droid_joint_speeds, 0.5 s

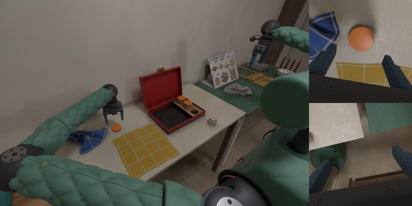R joints 36 108 -12 114 -65 105 -160, 473 -631 1166, 0 0 -100, 0 -100 0, 110. L joints 102 48 -103 102 96 -83 43, 791 248 883, 0 0 -100, -17 -99 0, 84. Torso joints 525. Base. Camera 57 457 1531, 67 -47 -58, -57 -82 1

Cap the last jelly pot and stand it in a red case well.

[0.00, 0.00, 0.00, 0.00, 0.00, 0.00, 0.00, 0.00, -0.09, -0.02, -0.01, -0.03, -0.07, 0.07, 0.00, 0.28, 0.000, 0.000, 0.000, 0.000]
